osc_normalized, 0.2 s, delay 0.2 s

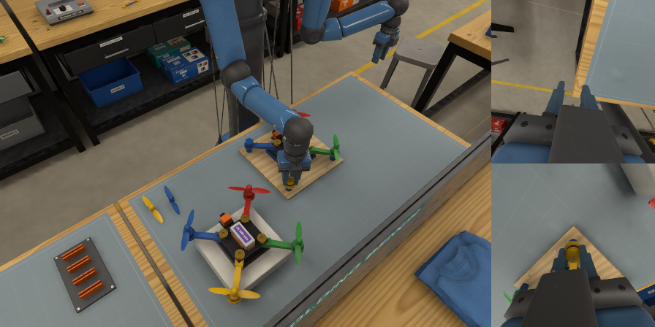R 526 -170 862, 0 0 -100, -41 -91 0, 26. L 191 480 910, 0 0 -100, 18 -98 0, 33. Base. Camera 1002 -582 1720, -55 29 -78, 47 89 0

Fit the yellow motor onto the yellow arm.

[0.000, 0.000, 0.000, 0.000, 0.000, 0.000, 0.15, 0.000, 0.000, 0.000, 0.000, 0.000, 0.000, 0.29, 0.000, 0.000, 0.000]
